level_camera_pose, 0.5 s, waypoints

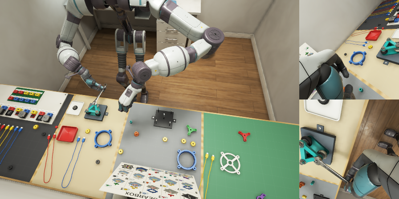R -372 885 641, 89 11 -45, -7 99 11, 0, tips 22 48 153, 30 68 154, 6 67 154. L -157 811 449, -1 100 1, 62 0 79, 10, tips 24 -37 133, 26 -80 135, 9 -54 93. Base. Camera 984, -4 85 52, 100 4 0
R407721410589511455493599511000t500500500i500500500m500500500 L461703362499600501562500579010t500500500i500500500m500500500 B500500500

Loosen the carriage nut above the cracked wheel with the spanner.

R399721412597511481490599509000t502522491i499483493m501494497 L461703362499600501562500579011i499500500
